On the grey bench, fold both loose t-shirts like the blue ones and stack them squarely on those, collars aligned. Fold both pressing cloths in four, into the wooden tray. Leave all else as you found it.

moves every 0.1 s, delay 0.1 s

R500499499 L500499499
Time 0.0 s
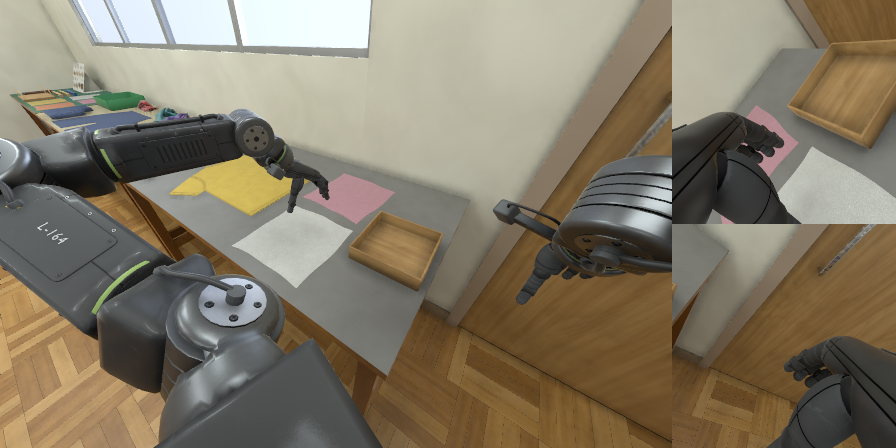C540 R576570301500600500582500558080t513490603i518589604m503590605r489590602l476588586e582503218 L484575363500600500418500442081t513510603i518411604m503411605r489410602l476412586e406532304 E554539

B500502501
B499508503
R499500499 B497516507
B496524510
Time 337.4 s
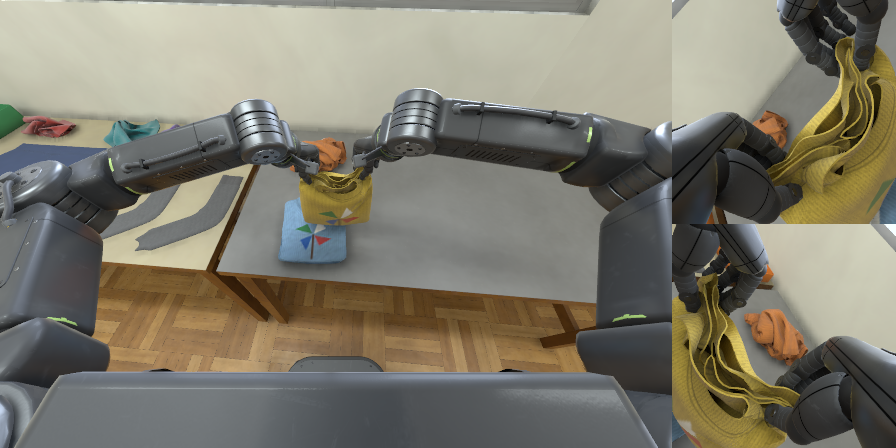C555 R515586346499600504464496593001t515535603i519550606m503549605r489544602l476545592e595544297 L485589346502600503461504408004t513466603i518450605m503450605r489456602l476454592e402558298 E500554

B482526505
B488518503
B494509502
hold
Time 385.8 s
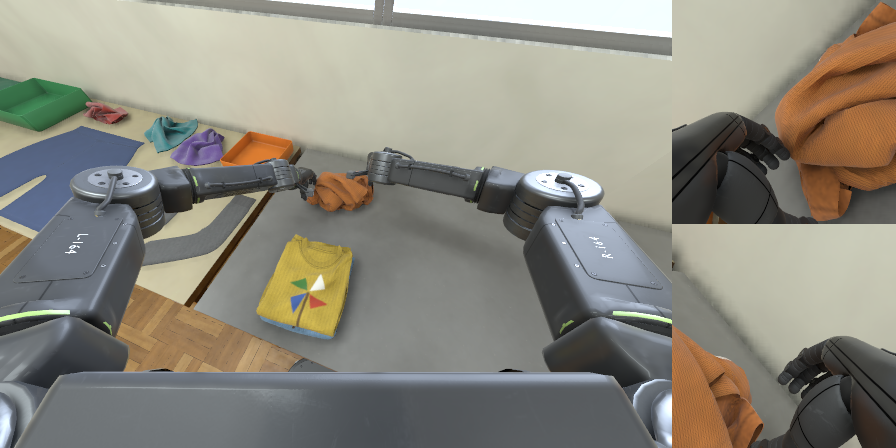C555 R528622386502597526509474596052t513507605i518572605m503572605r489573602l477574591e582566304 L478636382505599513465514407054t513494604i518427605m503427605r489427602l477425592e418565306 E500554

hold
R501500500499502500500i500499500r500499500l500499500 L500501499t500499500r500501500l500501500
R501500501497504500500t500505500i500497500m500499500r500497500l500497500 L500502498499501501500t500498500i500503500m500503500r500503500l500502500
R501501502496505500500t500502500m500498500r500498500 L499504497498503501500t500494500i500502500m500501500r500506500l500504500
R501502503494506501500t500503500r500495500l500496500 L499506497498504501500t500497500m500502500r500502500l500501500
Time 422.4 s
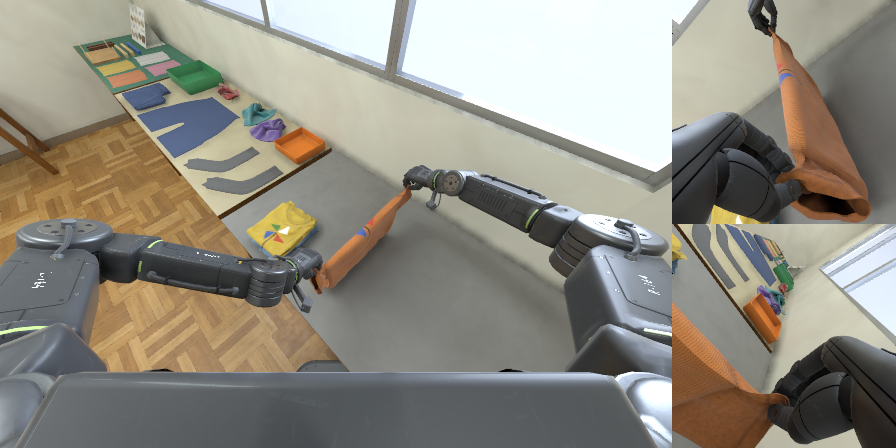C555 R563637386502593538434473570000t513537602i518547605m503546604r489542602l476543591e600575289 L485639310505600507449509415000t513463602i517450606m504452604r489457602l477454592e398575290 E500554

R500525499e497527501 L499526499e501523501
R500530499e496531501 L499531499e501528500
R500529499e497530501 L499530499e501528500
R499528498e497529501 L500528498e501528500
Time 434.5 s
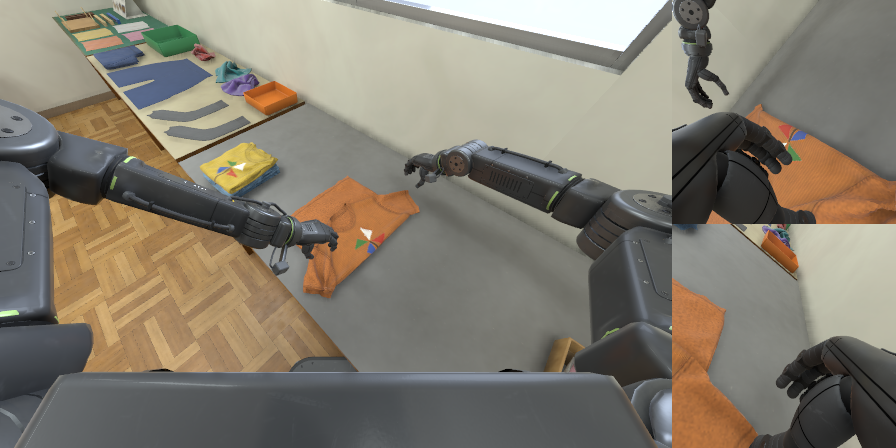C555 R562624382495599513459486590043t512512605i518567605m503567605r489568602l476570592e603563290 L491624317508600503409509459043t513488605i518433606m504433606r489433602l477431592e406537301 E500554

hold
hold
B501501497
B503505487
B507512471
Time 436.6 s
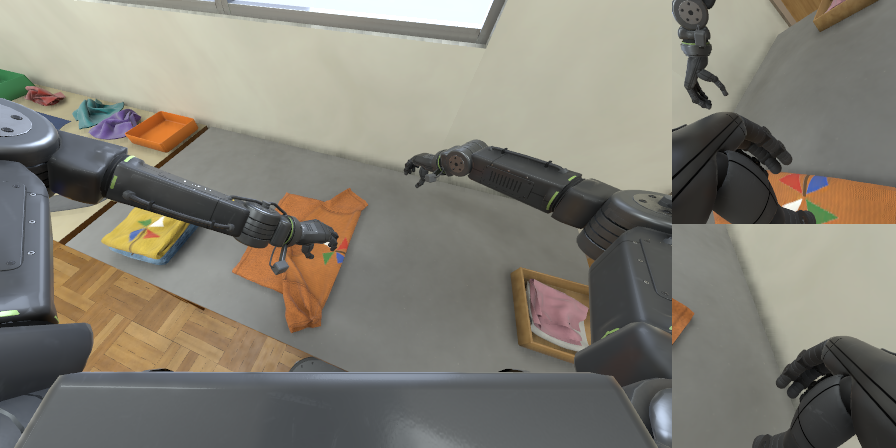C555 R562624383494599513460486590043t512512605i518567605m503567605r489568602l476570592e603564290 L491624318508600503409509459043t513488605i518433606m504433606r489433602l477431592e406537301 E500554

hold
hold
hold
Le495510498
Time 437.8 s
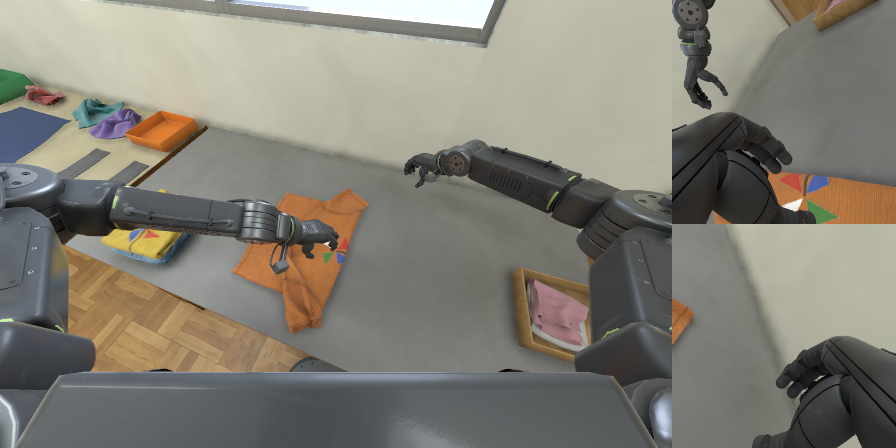C555 R562624382494599513460486590043t512512605i518567605m503567605r489568602l476570592e603563290 L491624317508600503409509459043t513488605i518433606m504433606r489433602l477431592e396560293 E500554

Le495547480
Le498548479
R496499498 L498500499e500540481
R489499498500499500500 L495500499500501500500e499524486
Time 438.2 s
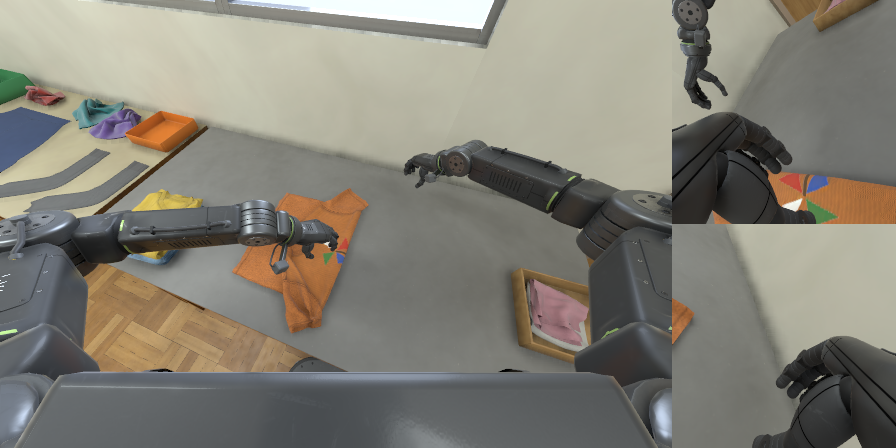C555 R562624382494599513460486590043t512512605i518567605m503567605r489568602l476570592e603563290 L491624318508600503409509459043t513488605i518433606m504433606r489433602l477431592e394576286 E500554

R481499497500498500500 L492501499500502500500
R474500496499497499500 L490502500501503500500
R469500495499496499500 L488502499500504501500
R466500495499496499500 L487502500500505501500
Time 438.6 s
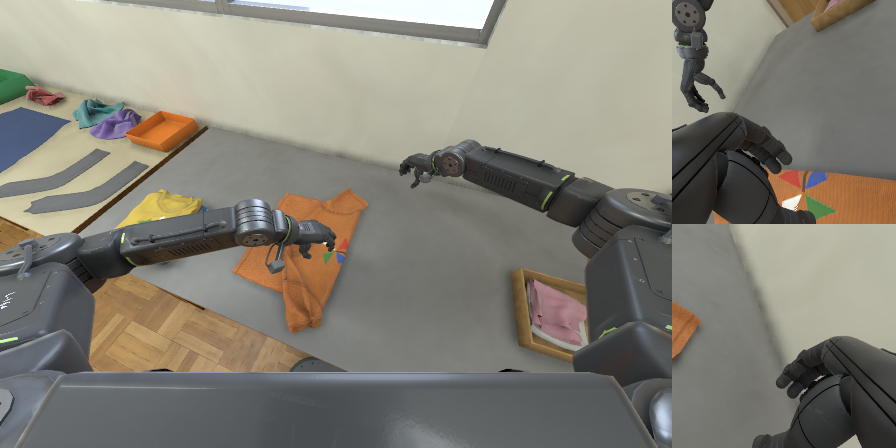C555 R557624382494599512458486590043t512512605i518567605m503567605r489568602l476570592e602564292 L489624318508600503408509461043t513488605i518433606m504433606r489433602l477431592e393578284 E500554

R463500495499496499500 L486503499500506501500
R461501494499495499500 L486504499500506501500
R458501494499495499500 L485505499500506501500
R457502494499494499500 L485506500500506501500
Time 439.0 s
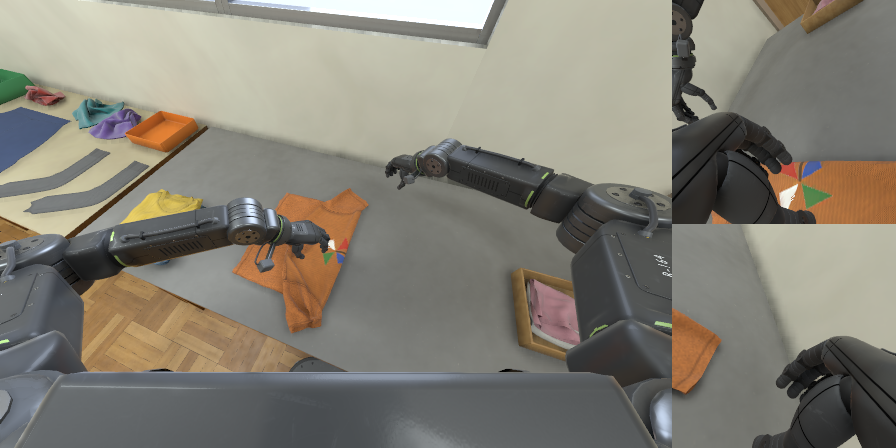C555 R545624381495599511454488588043t512512605i518567605m503567605r489568602l476570592e598564295 L484626318507600502406507467043t513488605i518433606m504433606r489433602l477431592e390576282 E500554

R457503494499495499500e478501514 L485507500500506501500
R456504493499494500500 L485508499500507501500
R456504493499494500500 L485508499500507501500
R456504493498494499500 L486509499500507501500
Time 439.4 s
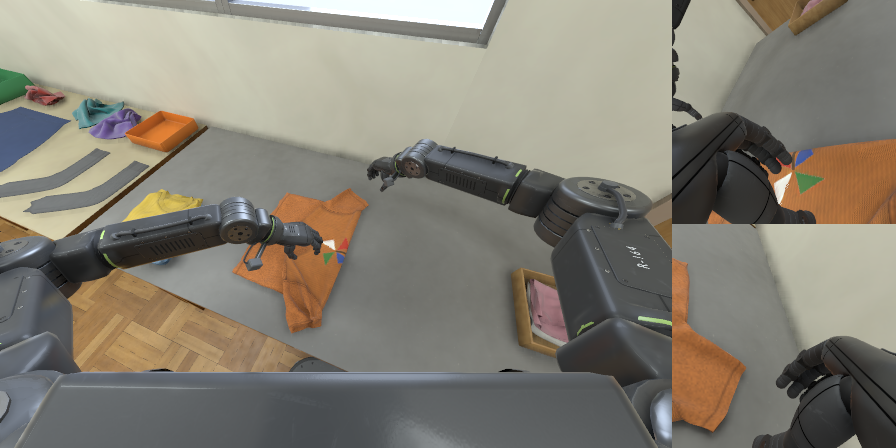C555 R529626379495599509447490584043t512512605i518567605m503567605r489568602l476570592e589565300 L479628318506600502403506475043t513488605i518433606m504433606r489433602l477431592e388574279 E500554

R457505494498494499500 L487510499500507501500
R458506494499494499500 L488511499499508502500
R460507494499494499500 L488511499499507502500
R461507494499494499500e470505510 L489511499500507502500
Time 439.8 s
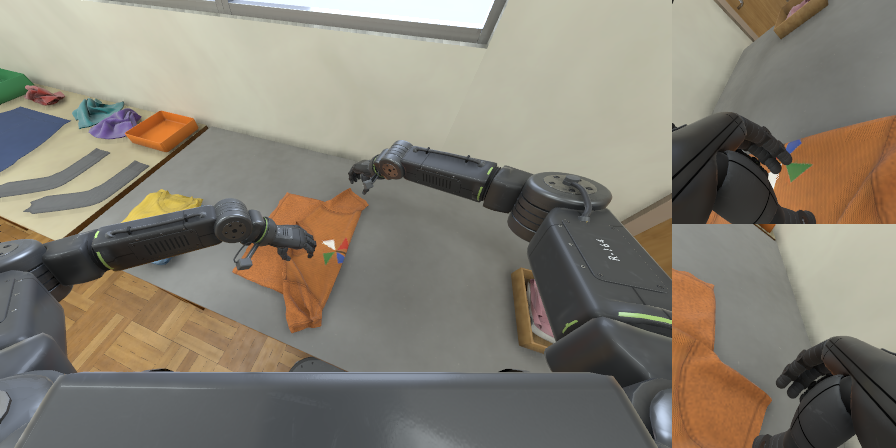C555 R517627378496600507442492581043t512512605i518567605m503567605r489568602l476570592e583567303 L475631318505600501402505482043t513488605i518433606m504433606r489433602l477431592e387573278 E500554

R463508494499494499500e471502509 L490511499500506501500
R464508494499494499500 L491512499
R466510494499494499500 L492513499500503500500
R469512494498494499500 L493514498500503500500
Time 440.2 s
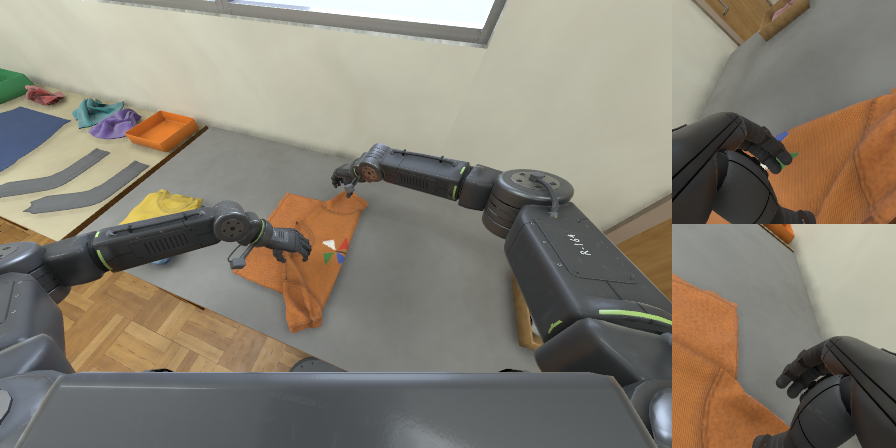C555 R504630376497600505437494577043t512512605i518567605m503567605r489568602l476570592e573568307 L471635318504600500401504489043t513488605i518433606m504433606r489433602l477431592e386574278 E500554

R472516495498493499500 L494514498500503500500
R475520495498493498500 L495514499500503500500
R478522496499494498500 L496513499
R480523496499495498500 L497513499500502501500
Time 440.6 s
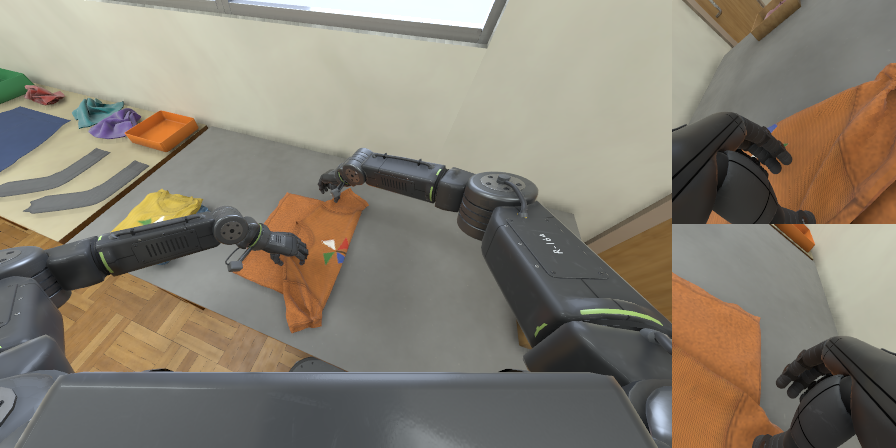C555 R494635375498600502431497572043t512512605i518567605m503567605r489568602l476570592e564571308 L469640318504600500400504492043t513488605i518433606m504433606r489433602l477431592e387575277 E500554

R483522496499495499500 L498511499
R486519496499496499500 L498510499501502500500
R490514497500497499500 L499507499
L500504499500501500500
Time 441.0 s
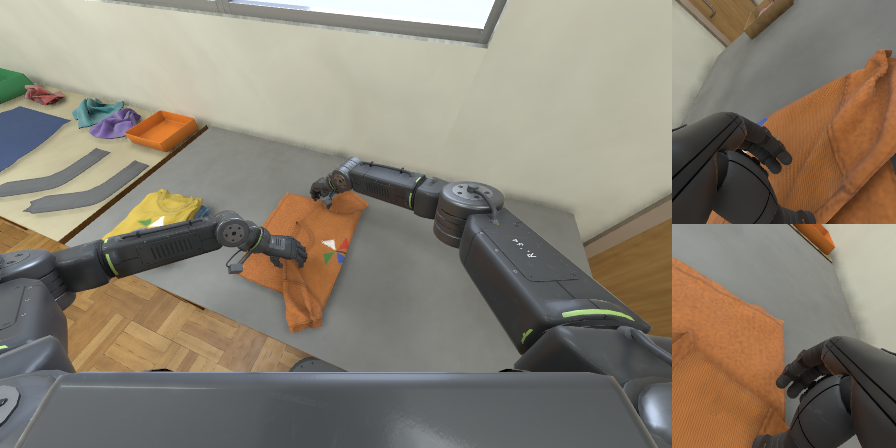C555 R488643374500600500427500568043t512512605i518567605m503567605r489568602l476570592e555576307 L468644318504600500400504494043t513488605i518433606m504433606r489433602l477431592e387577277 E500554

Le502498504
R500500498
hold
hold
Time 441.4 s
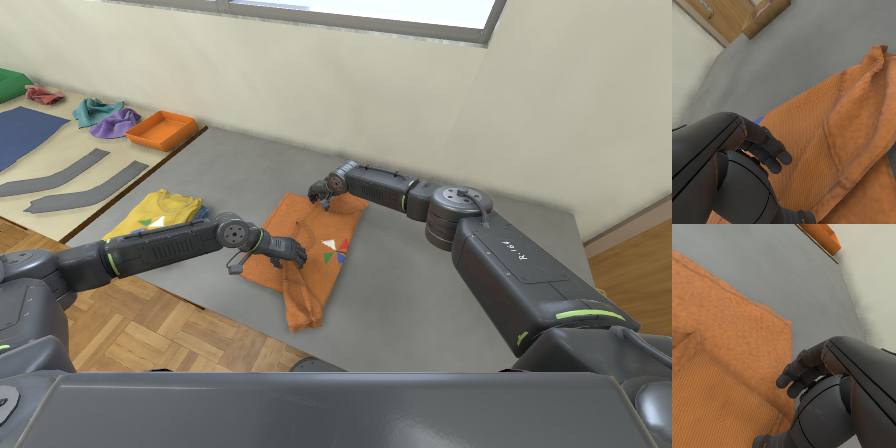C555 R487645374500600500426500567043t512512605i518567605m503567605r489568602l476570592e552577307 L468645318504600500400504495043t513488605i518433606m504433606r489433602l477431592e387577277 E500554

R501501499 L500501499
R501503499 L499503499
R501505499 L499506499500500501500
R501507499500500501500 L499507499
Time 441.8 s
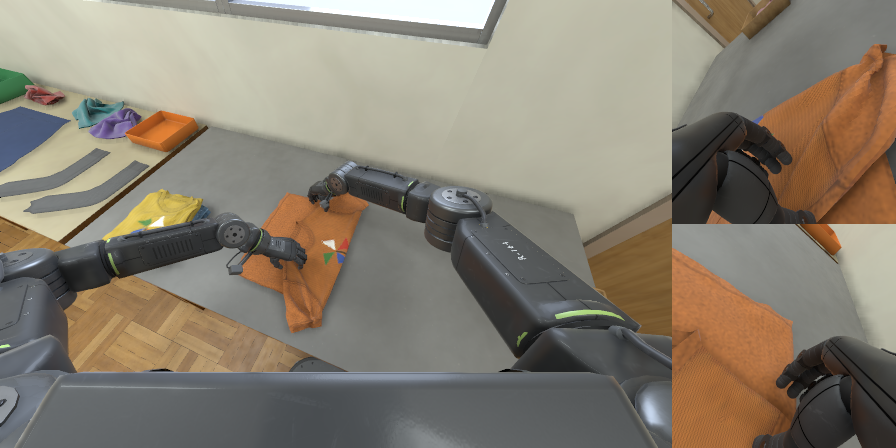C555 R487646374500600500426500567043t512512605i518567605m503567605r489568602l476570592e552577307 L467646318504600500400504495043t513488605i518433606m504433606r489433602l477431592e387577277 E500554

R501508498 L499508499
R501509498501500501500 L499509498500500501500
R501508498 L499508498
R501506498t500502500i500498500m501498500r500498500l501498500 L499507498t500499500i500501500m500501500r500503500l500503500
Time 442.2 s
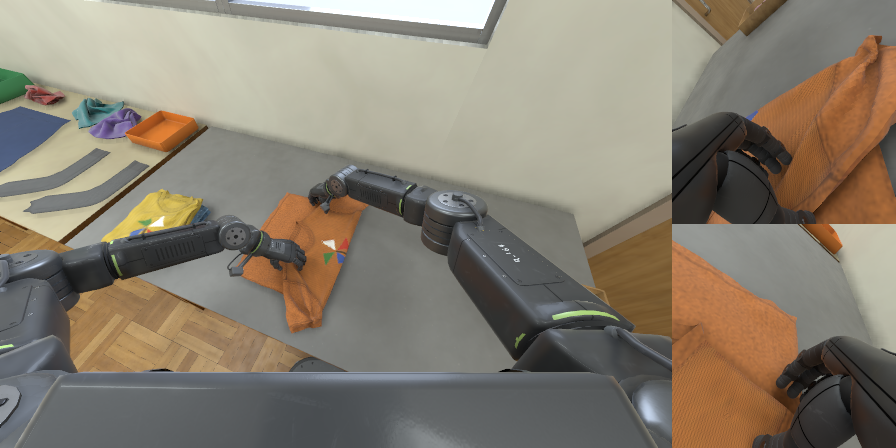C555 R487649374500600500426499567043t512512605i518567605m503567605r489568602l476570592e551579306 L467649318503600500400503495043t513488605i518433606m504433606r489433602l477431592e388578277 E500554

R502503498t501505500r500494500l501493500 L500504499t500494499i500503499m500502499r500506500l500507500
R503501497t501511499i500495500m500497500 L502501499t500498500i500503500m500503500r500502500l500502500
R503500497t501517497i500492499m500495499r500495500l500495500 L503500500t500495500i500503500r500505500l500504500
R503500497t501518496i500490499m500494499r500496500l500497500 L504499500t501490499i500506500m500504500l500503500
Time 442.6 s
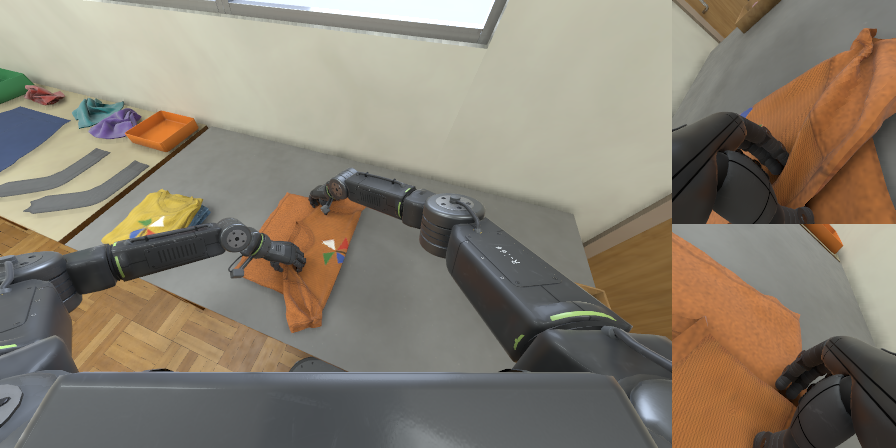C555 R487650374499600501426499567037t513515605i518565605m504565605r489563602l477564592e550580306 L466651318502600500400502495038t513485604i518435605m504434605r489437602l477436592e388579277 E500554

R503500497t501514496i500491498m500493498r500495500l500496500 L504499500t501482496i500510498m500506498r500505500l500505500
R503499496t501509498i500493499m500494499r500494500l500495500 L504499499t501483496i500510498m500507499r500504500l500504500
R503499496t500504500m500495500r500495500l500494500 L504499499t501487496i500508498m500506499r500505500l500505500
R504498496t500502500i500497500r500496500 L504499499i500506499m500505500r500505500l500505500
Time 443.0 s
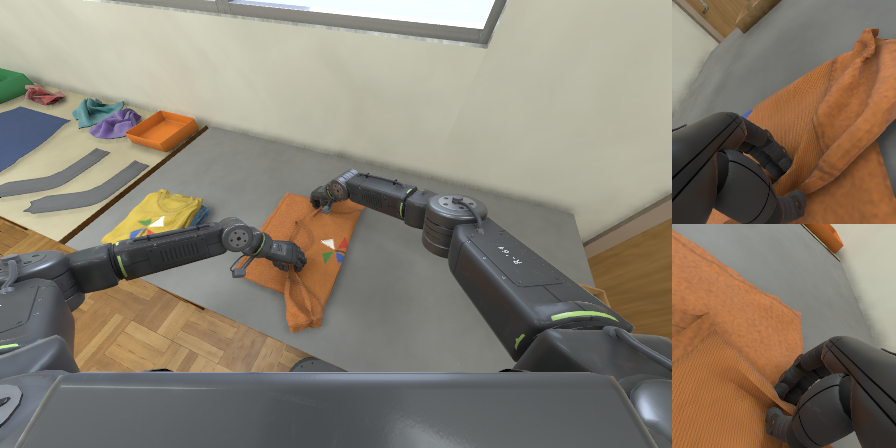C555 R488651373499600501426499567008t514534601i518553604m503557604r489556602l477559592e552580306 L467650318502600500400502495012t514468601i518446604m504441604r489442602l477440592e389579278 E500554

R503499496501500501500t500502500i500497500m500497500r500496500l500496500 L504499499t500495499i500505499m500504499r500504500l500505500
R503499496t500503499i500496499m500497499r500496500l500496500 L504500499m500503500r500504500
R503499497i500497500m500497500 L504500499501500499500t500497500i500504500m500503500r500503500l500503500
R504499497500500501500t500504499i500496499m500497500r500497500l500497500 L504500499t500496499m500503500r500503500l500503500
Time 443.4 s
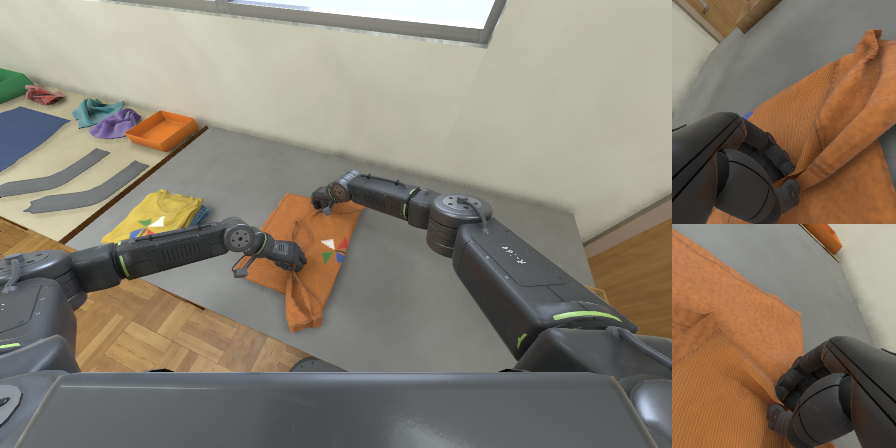C555 R488651372499600502426498567004t514536601i518551604m504554604r489552603l477554592e554580306 L468650318502600500400502495003t514464600i518450603m504446604r489447602l476445592e389579278 E500554

R504499496t500505499m500497500 L504499499t500495499i500505499m500503500r500503500l500503500
R503499496500500501500t500506498i499495498m500497499r500498500l500498500 L504499499m500503500r500503500l501503500
R503499496i499494499m500497500r500498500l500498500 Lt501494498i499506498m500503499r500503500
R503499497501500501500t500506498 L503499499m500503499l500503500
